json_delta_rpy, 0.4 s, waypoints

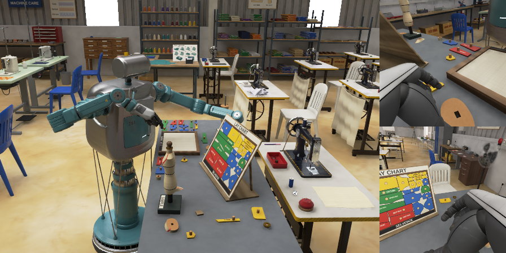R 489 -198 335, 1 58 -82, 100 0 1, 41, tips 15 8 125, 15 85 126, 6 43 74. L 428 388 53, -55 -17 -82, -28 96 -1, 64, tips 15 7 124, 15 -101 125, 7 -44 74. Base. Camera 1541 -1277 854, -58 74 -33, 78 62 1

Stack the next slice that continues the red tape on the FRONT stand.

{"right": {"position": {"x": -0.1, "y": 0.0, "z": 0.5}, "rotation": {"roll": 0.3, "pitch": 0.1, "yaw": 0.0}, "thumb": {"thumb_x": 0.1, "thumb_y": 0.1, "thumb_z": 0.0}, "index": {"index_x": 0.0, "index_y": -0.2, "index_z": 0.0}, "middle": {"middle_x": 0.0, "middle_y": 0.5, "middle_z": -0.3}}, "left": {"position": {"x": -16.7, "y": -6.7, "z": -28.9}, "rotation": {"roll": -0.1, "pitch": 0.0, "yaw": 0.0}, "thumb": {"thumb_x": 0.1, "thumb_y": 0.4, "thumb_z": 0.0}, "index": {"index_x": 0.1, "index_y": -0.2, "index_z": 0.1}, "middle": {"middle_x": 0.0, "middle_y": 0.0, "middle_z": 0.1}}, "base": {"forward": -0.3, "left": -0.6, "turn_left": 0.0}}
